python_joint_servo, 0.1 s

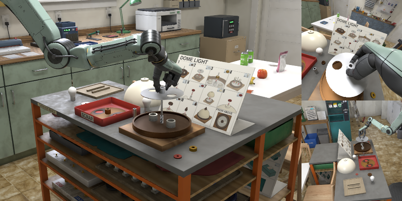R joints 31 27 77 40 -89 -37, 655 -160 200, -8 33 -94, 96 29 2, 10, tips 21 36 148, 21 77 150, 8 54 76, -14 51 67. Torso joints 836. Base. Camera 147 -1456 606, 32 90 -31, 94 -34 -1
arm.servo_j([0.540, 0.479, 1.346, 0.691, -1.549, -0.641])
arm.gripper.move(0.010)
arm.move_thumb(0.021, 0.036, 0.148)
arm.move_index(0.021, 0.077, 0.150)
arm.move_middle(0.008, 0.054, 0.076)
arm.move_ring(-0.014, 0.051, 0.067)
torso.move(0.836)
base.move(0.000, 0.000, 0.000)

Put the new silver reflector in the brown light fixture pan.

arm.servo_j([0.540, 0.468, 1.275, 0.695, -1.485, -0.694])
arm.gripper.move(0.000)
arm.move_thumb(0.022, 0.053, 0.143)
arm.move_index(0.024, 0.058, 0.144)
